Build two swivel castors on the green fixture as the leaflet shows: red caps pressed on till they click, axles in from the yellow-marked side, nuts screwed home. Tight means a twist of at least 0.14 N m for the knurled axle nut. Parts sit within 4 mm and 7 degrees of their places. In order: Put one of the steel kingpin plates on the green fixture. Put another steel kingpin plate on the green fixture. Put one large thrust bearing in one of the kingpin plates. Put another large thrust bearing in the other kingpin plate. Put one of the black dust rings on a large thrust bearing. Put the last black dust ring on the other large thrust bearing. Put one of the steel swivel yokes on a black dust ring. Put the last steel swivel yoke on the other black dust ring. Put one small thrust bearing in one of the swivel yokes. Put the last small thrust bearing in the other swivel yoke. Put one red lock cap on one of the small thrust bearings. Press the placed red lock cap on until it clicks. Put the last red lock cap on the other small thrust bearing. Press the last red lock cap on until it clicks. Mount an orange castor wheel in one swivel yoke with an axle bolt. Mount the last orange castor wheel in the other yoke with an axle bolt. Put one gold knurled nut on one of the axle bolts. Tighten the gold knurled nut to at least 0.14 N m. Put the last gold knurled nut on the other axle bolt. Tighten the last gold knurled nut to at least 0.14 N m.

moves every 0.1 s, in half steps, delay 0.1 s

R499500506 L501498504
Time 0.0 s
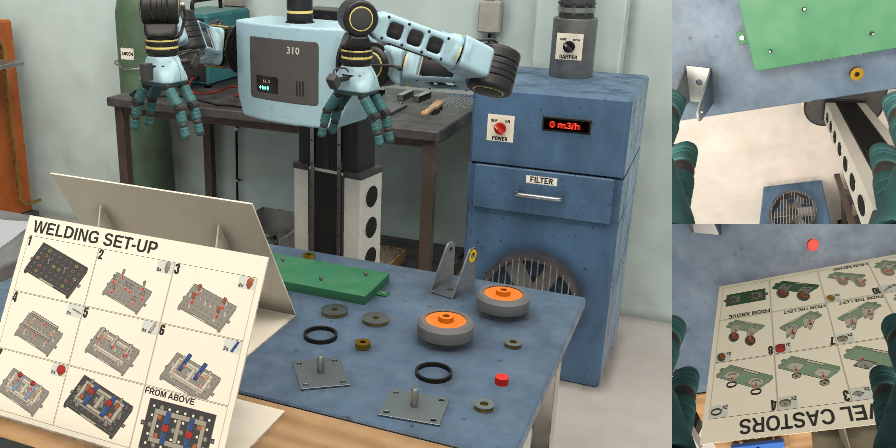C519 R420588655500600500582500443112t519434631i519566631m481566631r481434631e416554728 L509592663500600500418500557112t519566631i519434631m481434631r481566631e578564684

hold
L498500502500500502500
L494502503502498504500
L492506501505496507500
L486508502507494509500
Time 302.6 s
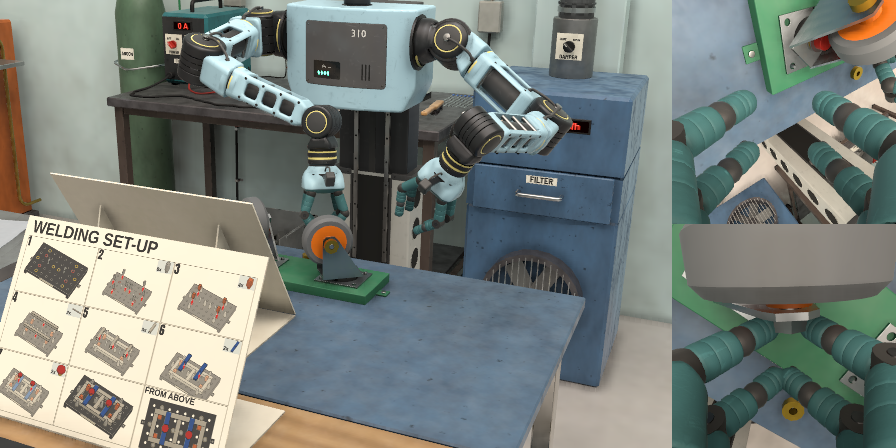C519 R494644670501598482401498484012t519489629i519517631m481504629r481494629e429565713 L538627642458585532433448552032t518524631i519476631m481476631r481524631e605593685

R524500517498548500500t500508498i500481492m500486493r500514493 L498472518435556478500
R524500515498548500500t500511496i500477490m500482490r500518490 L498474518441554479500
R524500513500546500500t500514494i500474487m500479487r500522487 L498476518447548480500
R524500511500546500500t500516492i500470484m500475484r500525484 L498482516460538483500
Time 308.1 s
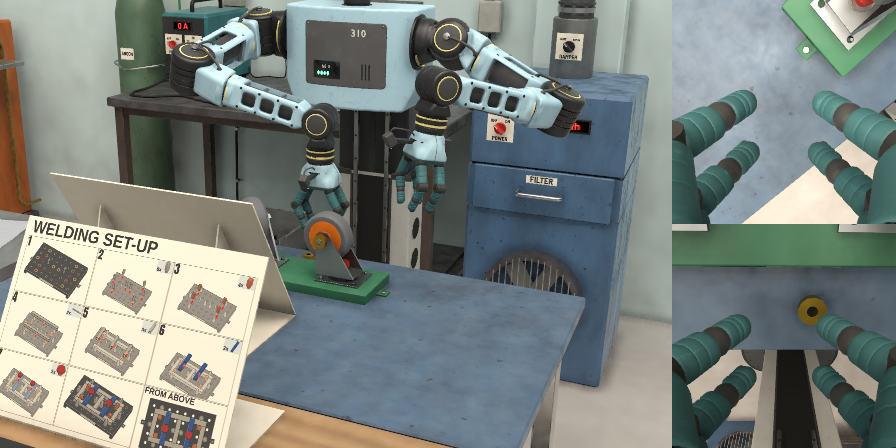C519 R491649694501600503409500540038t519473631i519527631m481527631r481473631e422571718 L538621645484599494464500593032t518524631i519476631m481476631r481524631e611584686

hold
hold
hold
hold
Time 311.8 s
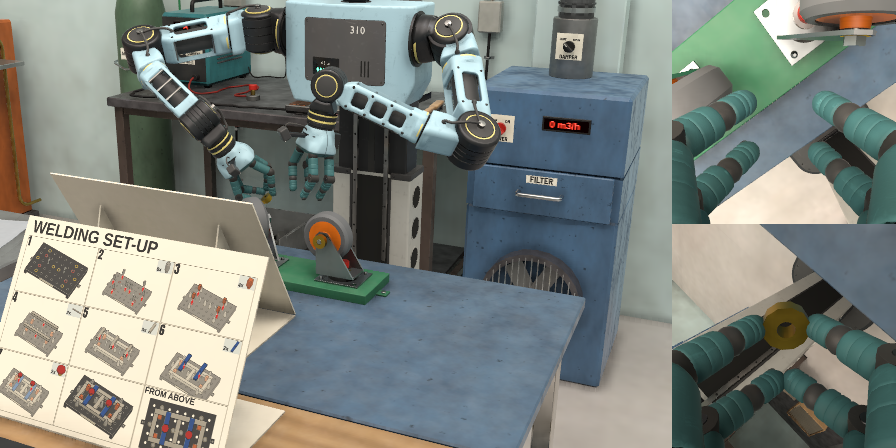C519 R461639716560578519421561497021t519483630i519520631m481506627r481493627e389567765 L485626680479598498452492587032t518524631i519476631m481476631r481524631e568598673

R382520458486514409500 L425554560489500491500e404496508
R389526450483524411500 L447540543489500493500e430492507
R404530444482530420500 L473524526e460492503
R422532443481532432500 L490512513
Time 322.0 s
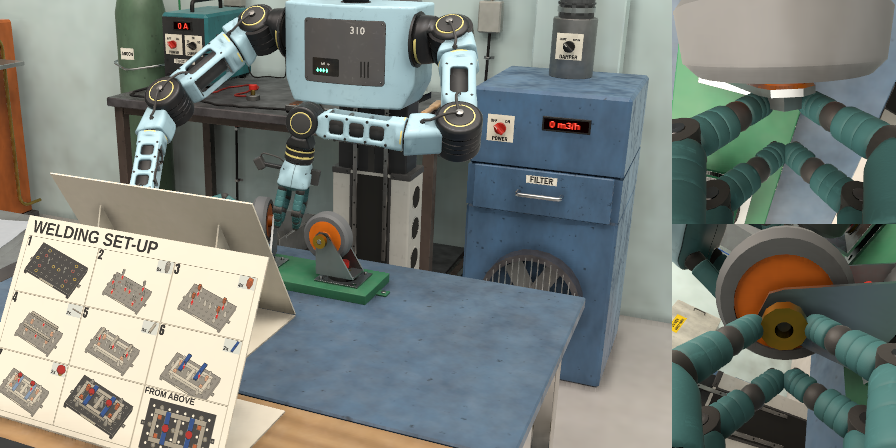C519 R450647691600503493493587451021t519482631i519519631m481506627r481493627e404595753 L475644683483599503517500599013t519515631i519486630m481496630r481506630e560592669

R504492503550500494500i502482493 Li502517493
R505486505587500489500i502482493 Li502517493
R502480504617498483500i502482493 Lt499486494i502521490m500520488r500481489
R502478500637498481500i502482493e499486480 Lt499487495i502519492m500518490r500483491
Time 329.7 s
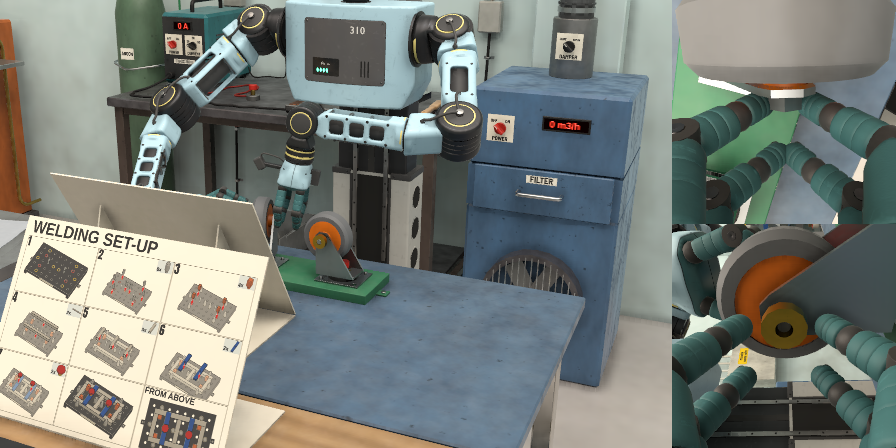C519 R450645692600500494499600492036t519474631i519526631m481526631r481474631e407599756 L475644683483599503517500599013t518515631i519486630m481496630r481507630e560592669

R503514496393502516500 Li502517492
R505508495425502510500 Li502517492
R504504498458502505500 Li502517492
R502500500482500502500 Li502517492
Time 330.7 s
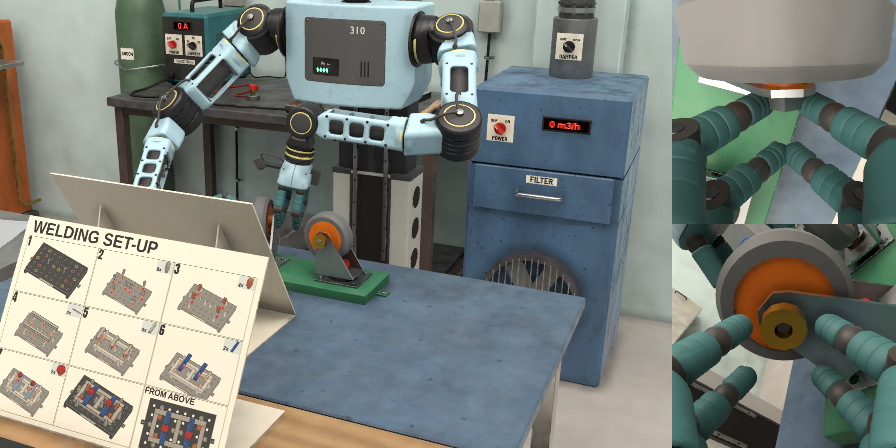C519 R450647691600504492491575435036t519474631i519526631m481526631r481474631e408602757 L475644683483598503517500599013t518515631i519486630m481496630r481507630e560592669

Rt500512500i500488500m500487500r500511500 Li502517492
R502498502501496504500t500512500i500488500m500487500r500511500 Li502517493
Rt500506500i500489500m500492500r500511500 Li502517493
Rt500499499i500500499m500494499r500504500 Lt500486494i502521490m500519489r500480489
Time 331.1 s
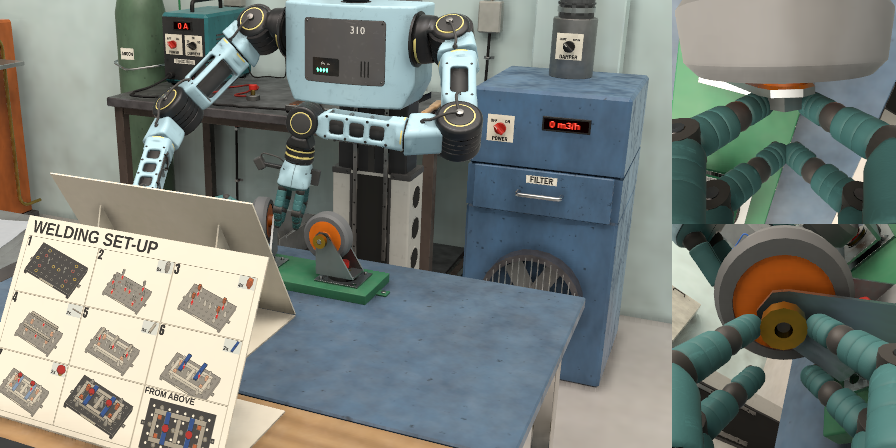C519 R450648691600506492491575435024t519480632i519521631m481519632r481479631e408601757 L475644683483599503517500599013t518515631i519486630m481496630r481507630e560592669

Rr500504501 Lt500487495i502519491m500517490r500482490
Rt500507498i500493498m500496499r500502500 Lt500486494i502521490m500519489r500480489
Rt500512497i500486496m500491497r500508497 Lt500489496i502517492m500515491r500484492
Rt500515496i500480494m500486494r500513494 Li502517492
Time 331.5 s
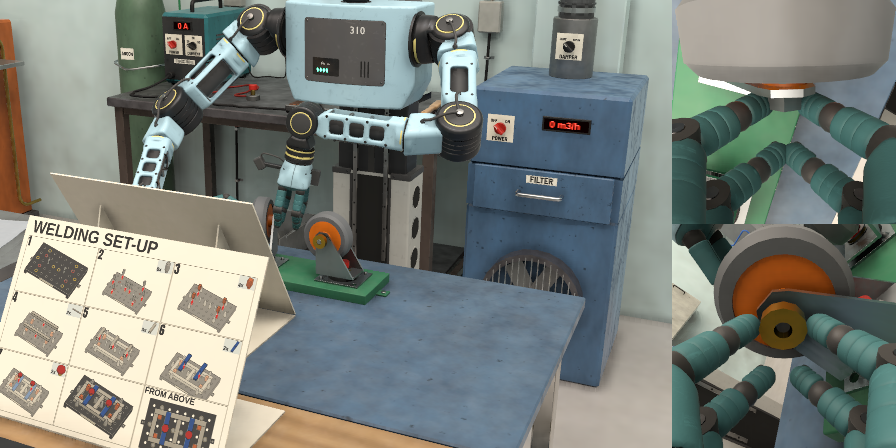C519 R450648691600506494491575435025t519479631i519521631m481511631r481487631e408601757 L475644683483598503517500599013t518515631i519486630m481496630r481507630e560592669

Rt500515495i500478492m500486493r500513493 Li502517492
Rm500491495 Li502518492
Rr500508496 Li502518492
Ri500479492 Li502518492
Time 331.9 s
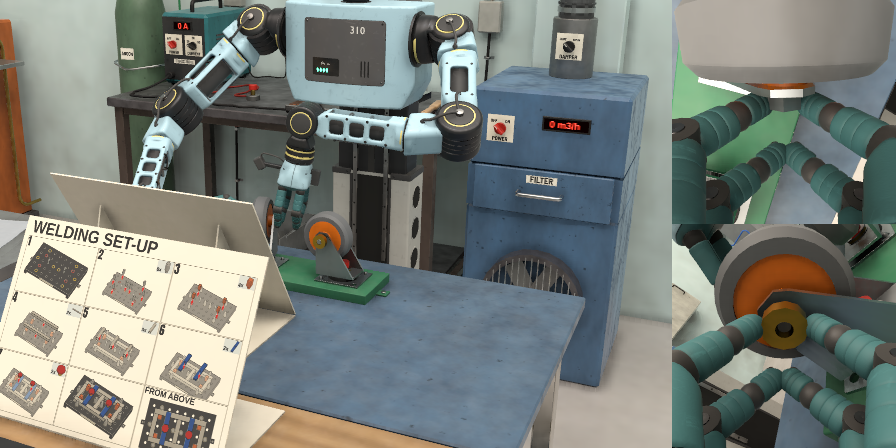C519 R450647691600506494491575435022t519481632i519520632m481504628r481493628e408601757 L475644683483599503517500599013t518515631i519486630m481496630r481507630e560592669

Li502518492
Lt500488495i502520491m500517490r500482490
Lt500485494i501523489m500521488r500479488
Lt500483493i501527486m500524485r500475485
R502498504512500498500 Lt500479490i501531481m500529480r500471480
R503494506536500495500 Lt500477488i501534478m500531476r500468477
R503490508569500491500e493490491 Lt500476487i501535476m500532474r500467475
R503484508603500487500e492486487 Lt500478490i501533480m500530478r500470479
R503480506629502482500e494486487 Lt500485494i501525487m500522486r500477486
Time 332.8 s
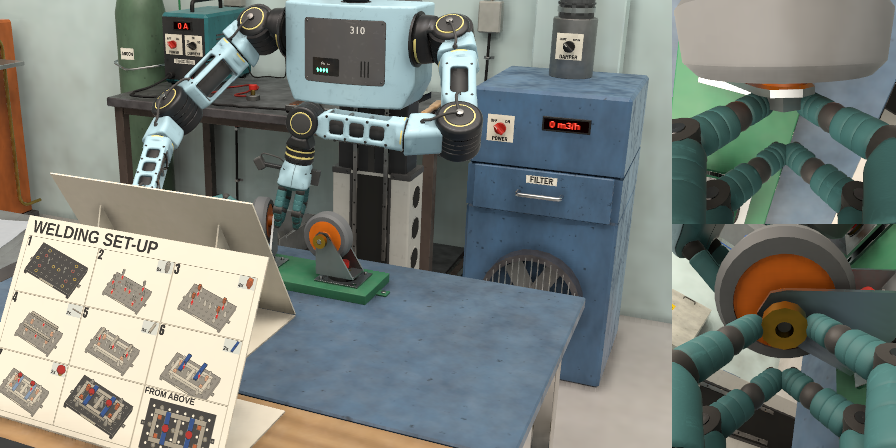C519 R450647691600505494493585449022t519481632i519520632m481504628r481493628e407601757 L476644683483599503517500599012t518514630i519487630m481497630r481506630e560592669

R502478502641502480500e496488486 Lt500490497i501518492m500515492r500485492
R502478500647500479500e496490486 Li501518492
R501478496647500479500e496490486 Li501518492r500484492
R501480492646500477500e497490488 Lt500489496i501518492
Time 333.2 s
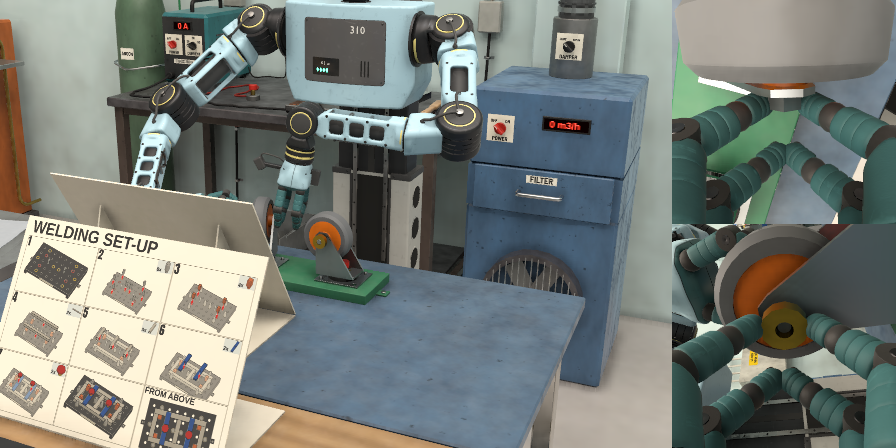C519 R450643692600499495502597522022t519481632i519520632m481504628r481493628e406598755 L475644683483599503517500599013t518515631i519486630m481496630r481507630e560592669

R500482486647500479500 Li501517492
R500488484647500479500 Li501517492
R500490482647500479500 Lt500487495i501519491m500517490r500482490
R499496480647502479500 Lt500489496i501518492m500516491r500484492
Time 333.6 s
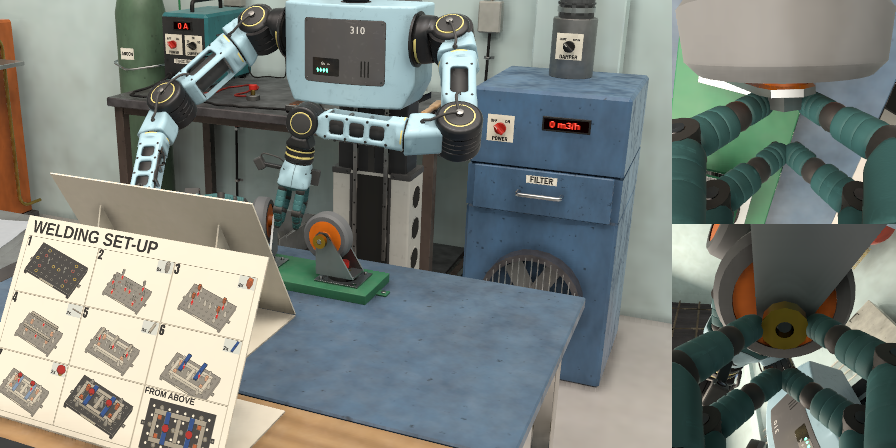C519 R450640689599492491511547588022t519481632i519520632m481504628r481493628e405597753 L476644683483599503517500599013t518515631i519486630m481496630r481507630e560592669

R499500480649502479500 Li501517492
R499504480649502479500 Li501517492
R500508482648500477500e494482487 Li501518492
R500512484646500477500e496482484 Li501518492
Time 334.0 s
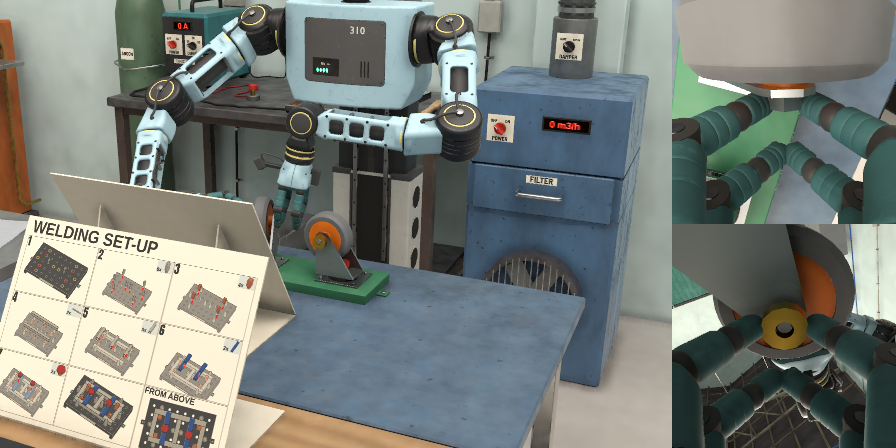C519 R450640686598492483513464592022t519481632i519520632m481504628r481493628e404595753 L475644683483599503517500599013t518515631i519486630m481496630r481507630e560592669

R500516488647500479500e494480483 Li501517492
R501518492647500479500e496482484 Li501517492
R501520496647502479500e494480485 Li501517492
R502520502647502479500 Li501518492
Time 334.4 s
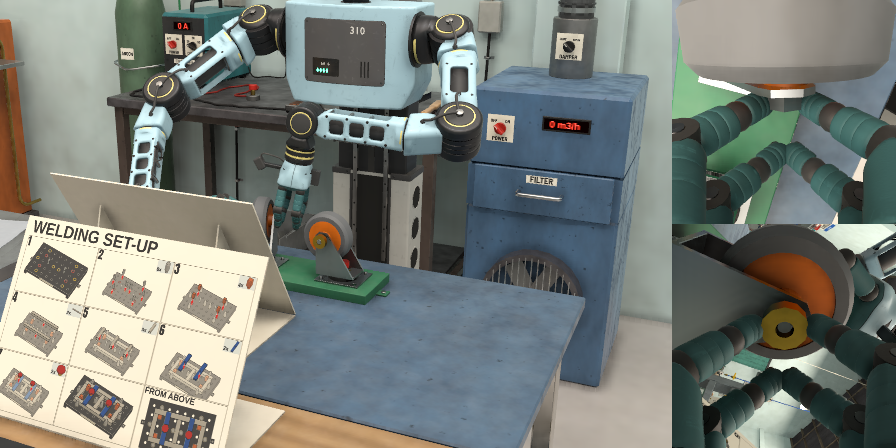C519 R449643683598496478506410543022t519481632i519520632m481504628r481493628e403592750 L475644683483599503517500599013t518515631i519486630m481496630r481507630e560592669

R503520506647500479500 Li501518492
R503518510647500479500 Lt500487495i501519491m500517490r500482490
R504516514647500479500 Lt500489496i501517492m500515491r500484492
R504512518649500479500 Li501517492
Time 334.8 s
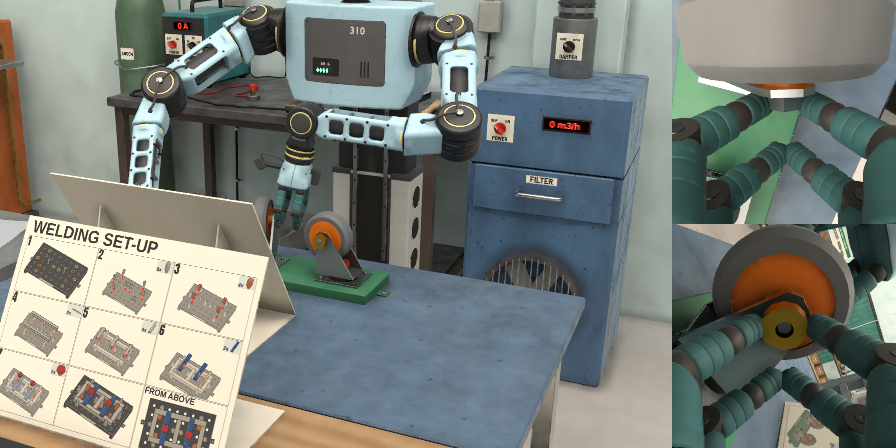C519 R449646683597504478495408461022t519481632i519520632m481504628r481493628e402589748 L475644683483599503517500599013t518515631i519486630m481496630r481507630e560592669

R506510519649500479500 Li501518492
R507506521647500479500e506480471 Li501518492
R505500524647500479500 Li501518492
R505496522635500483500 Lt500487495i501519491m500517490r500482490
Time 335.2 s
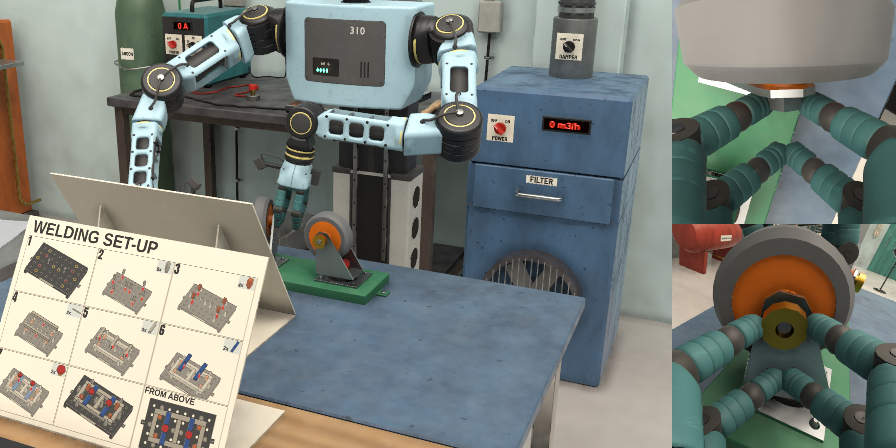C519 R450649686598509484486480403022t519481632i519520632m481504628r481493628e402586745 L475644683483599503517500599013t518515631i519486630m481496630r481507630e560592669

R504494518613500486500 Lt500489496i501517492m500516492r500484492
R503494512579500490500t500507498i500489497m500496498r500504498 Li501517492
R503496508544500494500t499500500i500499500m500501500r500499500 Li501518492
Rt500498500i500502500m500502500r500498500 Li501518492
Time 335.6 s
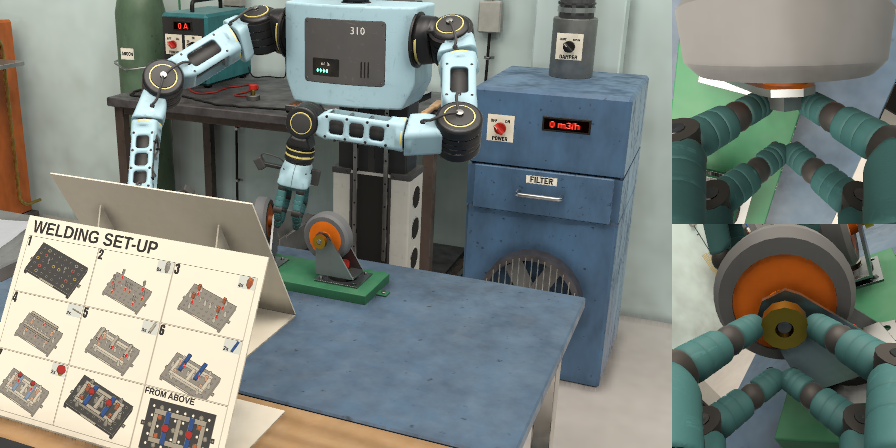C519 R450649690599509490487547413022t519481632i519520632m481505628r481493628e403583742 L475644683483599503517500599013t518515631i519486630m481496630r481507630e560592669

Rt500496500i500504500m500504500r500496500 Li501518492
Rt501491499i500509499m500515501r500487501 Li501517492
Rt500491499m500517502r500486502 Li501517492
Rt500497499i500503499m500515502r500487502 Li501517492
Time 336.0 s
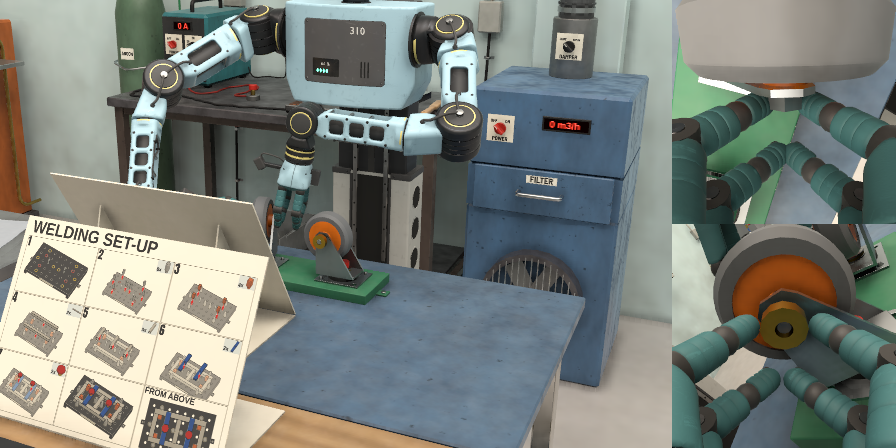C519 R450648690599509491488554417031t518477632i519524632m481509629r481488629e403583741 L475644683483598503517500599013t518515631i519486630m481496630r481507630e560592669

Rt500501500m500510502 Li501517492
R502500500496500501500i500498500r500495501 Li501517492
R500502498476500503500 Li501517492
R497502494450500506500 Li501517492
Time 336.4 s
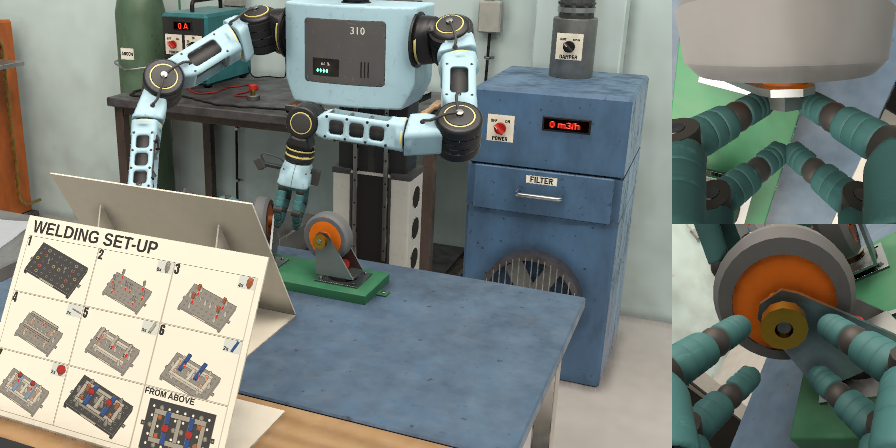C519 R451648690599509491488554417038t518473631i519528631m481524631r481476630e403583741 L475644683483599503517500599013t518515631i519486630m481496630r481507630e560592669

R497502490413500513500i500499500m500501500 Li501517492
R496502484383500517500 Li501517492
R498500482363500519500e500514514 Li501517492
R497496480356500522500 Li501517492
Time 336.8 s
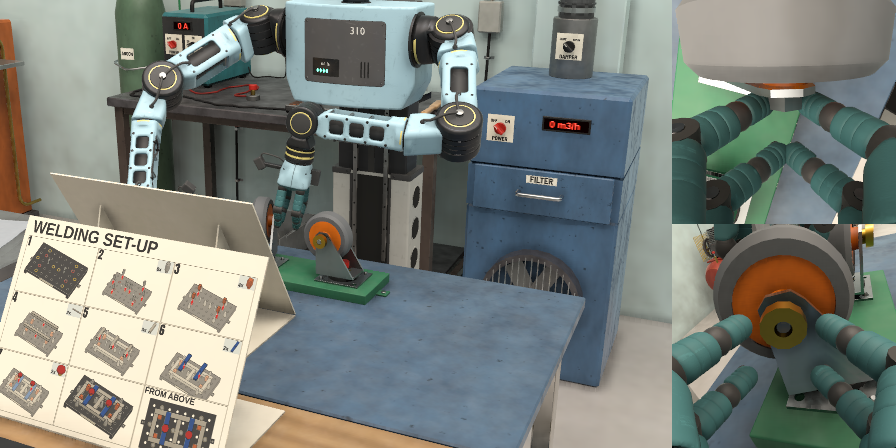C519 R450649688599509488487524404036t519474631i519526631m481525631r481474631e403584743 L475644683483598503517500599013t518515631i519486630m481496630r481507630e560592669

R500490482354500523500 Li501517492
R500486484354500523500 Li501517492
R498482486353500521500 Li501517492
R499480490353500521500 Li501517492
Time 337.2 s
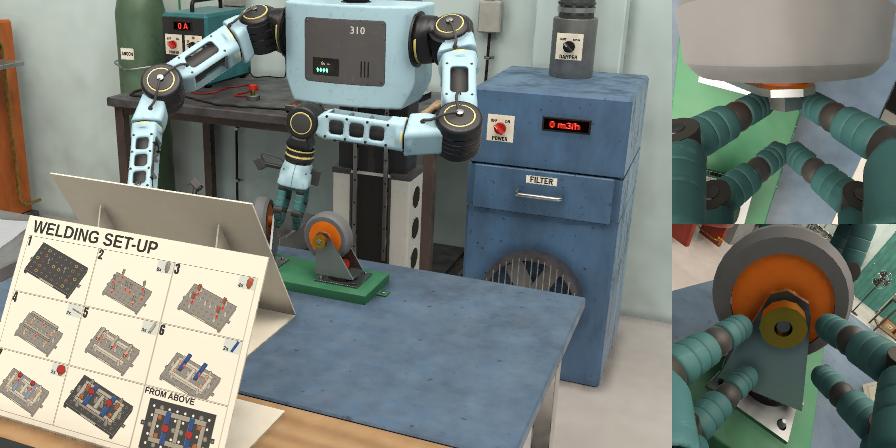C519 R449648685598508481489444418036t519474631i519526631m481526631r481474631e402587747 L475644683483598503517500599013t518515631i519486630m481496630r481507630e560592669

R499478494354500523500 Li501517492
R500478500354500523500 Li501517492
R502478504354500523500e505518509 Li501517492
R503478508351500521500e509518505 Li501517492
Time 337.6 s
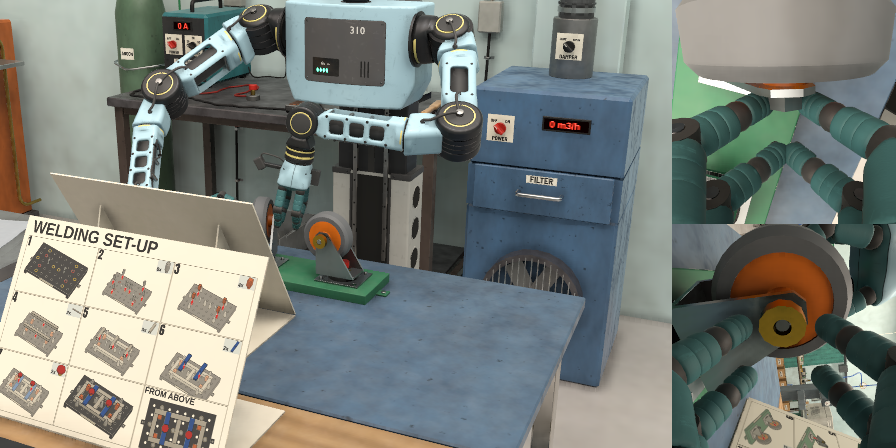C519 R449645683597501477500400498036t519474631i519526631m481526631r481474631e402591750 L475644683483598503517500599013t518515631i519486630m481496630r481507630e560592669

R503478512351498521500 Li501517492
R504482516353500521500 Li501517492
R504486520353500521500 Li501517492
R505490522353500521500 Li501517492
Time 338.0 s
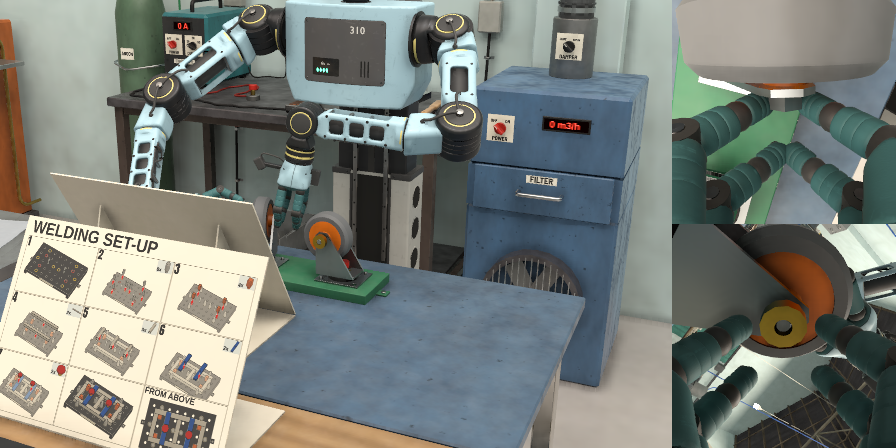C519 R449641684598494480510433574036t519474631i519526631m481526631r481474631e404593752 L475644683483599503517500599013t518515631i519487630m481496630r481507630e560592669

R505494522353500521500 Li501517492
R505500524353500521500 Li501517492
R505504524353500521500e506510501 Li501517492
R505508522352500523500 Li501517492
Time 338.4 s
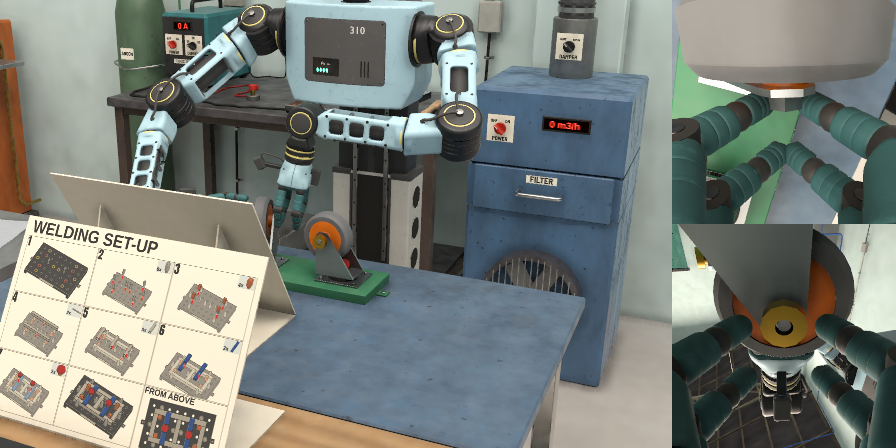C519 R450640688599491487514512598036t519474631i519526631m481526631r481474631e405596754 L475644683483599503517500599013t518515631i519487630m481496630r481507630e560592669

R504512518352498523500 Li501517492
R502514516354498523500 Li501517492
R503518512353498521500 Li501517492
R503520508353498521500 Li501517492
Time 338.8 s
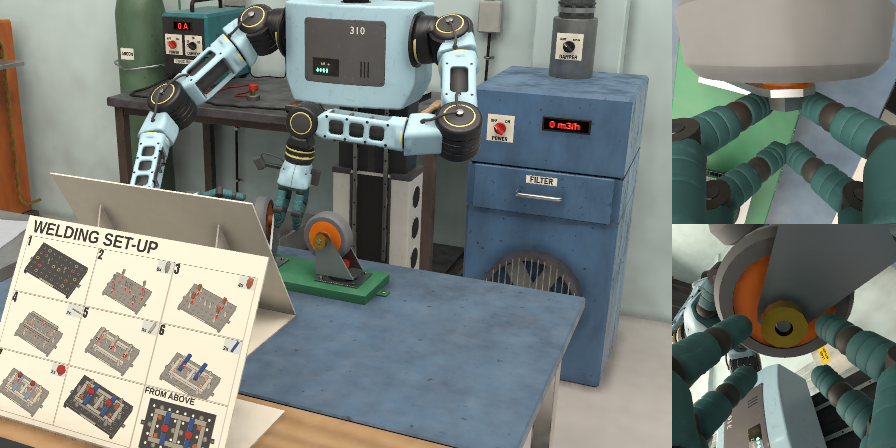C519 R450642691600496494507583555036t519474631i519526631m481526631r481474631e406598755 L475644683483599503517500599013t518515631i519487630m481496630r481507630e560592669

R502520502353500521500 Li501517492
R502520498357500520500 Li501517492
R503516496377500518500e504506503 Li501517492
R505512495403500514500 Li501517492
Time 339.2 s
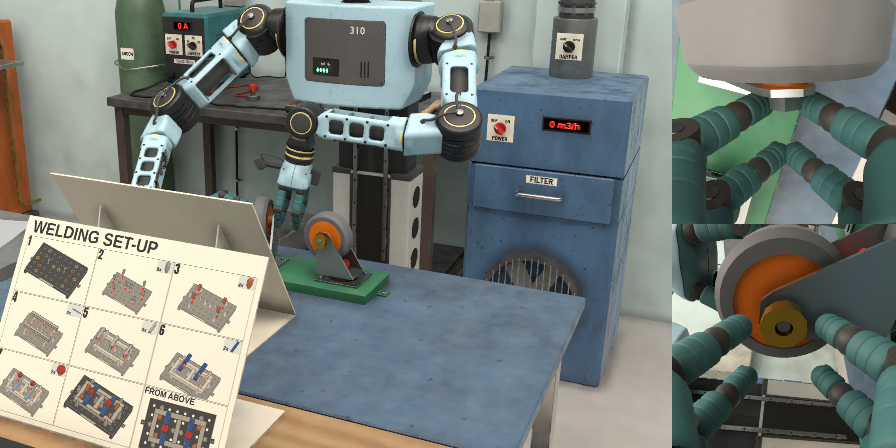C519 R450646692600503495496597474036t519474631i519526631m481526631r481474631e407600756 L475644683483599503517500599013t518515631i519487630m481496630r481507630e560592669

R504506498439500510500 Li501517492
Li501517492
Li501517492
Li501517492
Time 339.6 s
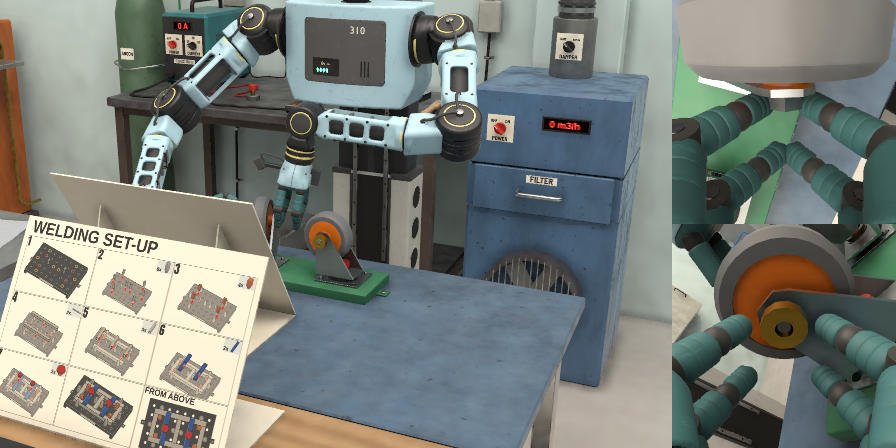C519 R450647691600507493490576436036t519474631i519526631m481526631r481474631e407601757 L475644683483598503517500599013t518515631i519487630m481496630r481507630e560592669

Li501517492
Li501517492
Li501517492
R502500500 Li501517492
Rt500512500i500488500m500488500r500512500 Li501517492
R504500499500498500500 Li501517492
Rt500513500i500487500m500487500r500512500 Li501517492
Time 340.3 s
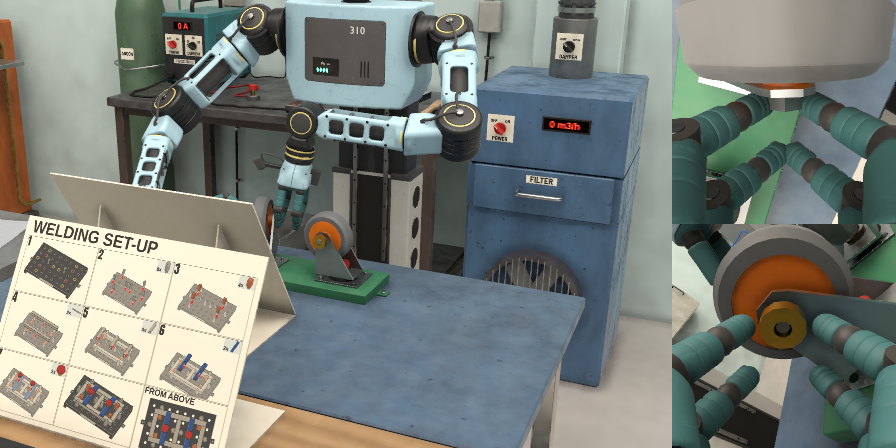C519 R450648691600507493490575435027t519479631i519522631m481522631r481478631e407601757 L475644683483599503517500599013t518515631i519487630m481496630r481507630e560592669

Rt500501499i500498499m500499499r500501499 Li501517492
Rt500505497i500492496m500496497r500504497 Li501517492
Rt500509495i500486493m500491495r500509495 Lt500487495i501519491m500517490r500482490
Rt500511496i500485494m500489495r500511495 Lt500488495i501517492m500516491r500484491
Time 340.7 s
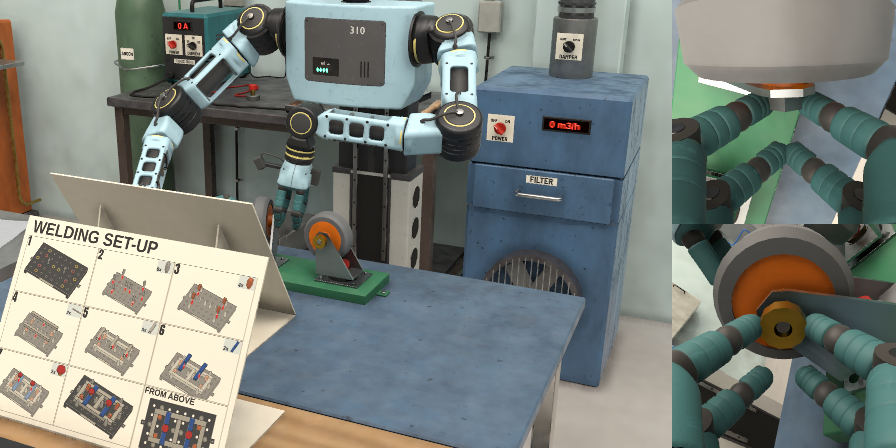C519 R450648691600507494491575435022t519481631i519519631m481514630r481486630e408601756 L475644683483599503517500599013t518515631i519487630m481496630r481507630e560592669

R502498502t500512496i500484494m500489496r500510496 Li501517492
Rt500512496m500494498 Li501517493r500484492
Rr500504499 Lt500489496i501517492
Li501517492
Li501517492
Li501517492
Li501517492
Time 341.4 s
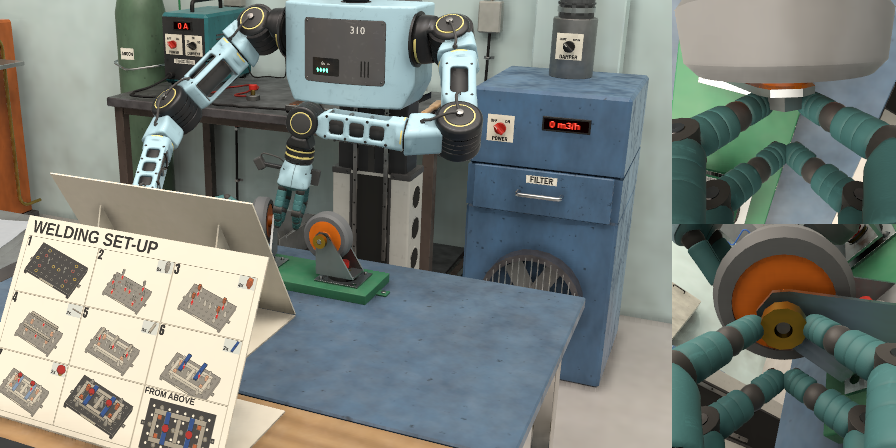C519 R451648691600507494491575435020t519482631i519518631m481506627r481493627e408601756 L475644683483599503517500599013t518515631i519486630m481496630r481507630e560592669

Li501517492
Li501517492
R502498502504500499500 Li501517492
R502496504524500497500 Li501517493
R503492506550500494500 Li501517493
R503486508587500489500 Li501517492
R503482508617502483500 Li502518492
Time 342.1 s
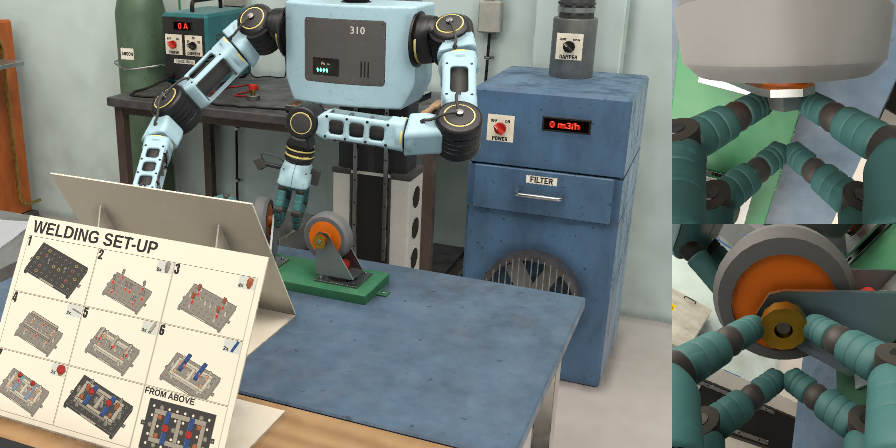C519 R451647691600505495493586449020t518482631i519518631m481506627r481493627e407600756 L475644683483599503517500599013t518515631i519486630m481496630r481507630e560592669

R502478504635502481500 Li502518492
R502478502643502480500 Li502518492
R502478498647500479500 Li502518492
R501478492646500477500e494486485 Li502518492
